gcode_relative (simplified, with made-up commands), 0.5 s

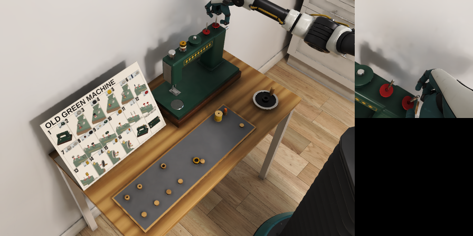R 455 -739 286, 8 7 -99, 71 -71 1, 25, tips 17 19 107, 17 75 108, 6 44 70, -10 40 61, -21 39 56. Base. Camera 619 471 1222, 0 -61 -80, -100 0 0

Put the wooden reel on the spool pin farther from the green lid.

G91 G1 X-14.5 Y40.2 Z29.4 A-0.6 B0.5 C-1.3 S25.6
M100 (middle) 0.0 0.1 1.3
M100 (ring) -0.2 1.5 3.0
M100 (little) -0.5 0.3 1.0
